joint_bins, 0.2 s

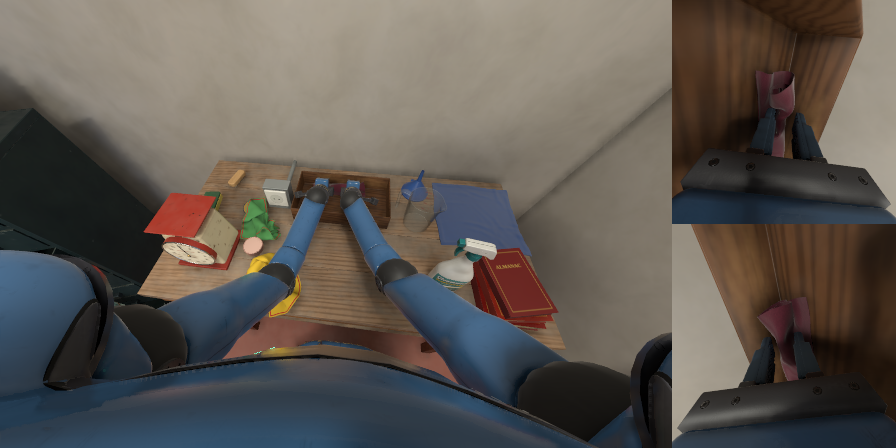R joints -24 37 47 -35 -37 -46, 772 13 34, 82 0 -57, -57 1 -82, 29. L joints -9 27 64 -12 -37 -75, 772 133 32, 82 0 -57, 57 -1 82, 26. Torso joints 696. Base. Camera 100 8 750, 55 7 -83, 12 -99 0

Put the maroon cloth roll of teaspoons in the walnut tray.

128 128 129 129 127 127 81 128 128 129 128 127 127 81 128 128 128 128
